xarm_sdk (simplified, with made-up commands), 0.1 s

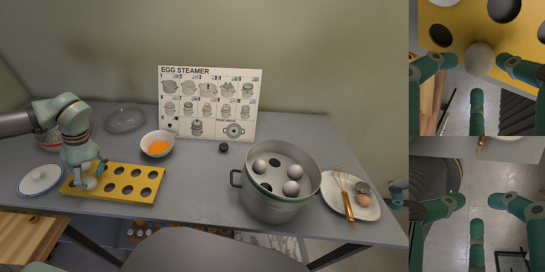R 349 -344 217, -1 0 -100, -31 -95 1, 30, tips 0 -23 146, 20 12 146, -20 12 146. L 327 466 74, -20 14 -97, 81 -53 -25, 50, tips 0 33 147, 28 -16 147, -29 -17 146. Base. Head 14 44. Camera 104 20 570, 70 17 -70, 24 -97 0
right.set_servo_cartesian([349.4, -343.6, 217.3, 179.7, 0.3, -17.9])
right.set_gripper_position(181)
right.move_thumb(0.0, -23.5, 146.4)
right.move_index(19.5, 11.8, 146.3)
right.move_middle(-20.1, 11.6, 146.5)
left.set_servo_cartesian([327.0, 465.9, 73.7, -165.7, -0.6, 56.4])
left.set_gripper_position(298)
left.move_thumb(0.0, 32.8, 146.9)
left.move_index(28.3, -16.1, 146.7)
left.move_middle(-28.8, -16.5, 146.3)
base.move(0.0, 0.0, 0.0)
head.move(13.9, 44.0)

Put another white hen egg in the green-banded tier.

right.set_servo_cartesian([349.2, -343.7, 217.3, 179.7, 0.3, -17.9])
right.set_gripper_position(182)
right.move_thumb(0.0, -23.6, 146.1)
right.move_index(19.6, 11.9, 146.2)
right.move_middle(-20.0, 12.0, 146.8)
left.set_servo_cartesian([324.6, 467.5, 53.3, -166.0, -0.7, 56.4])
left.set_gripper_position(299)
left.move_thumb(0.0, 32.9, 146.8)
left.move_index(28.5, -16.1, 146.6)
left.move_middle(-28.9, -16.7, 146.2)
base.move(0.0, -0.2, 0.0)
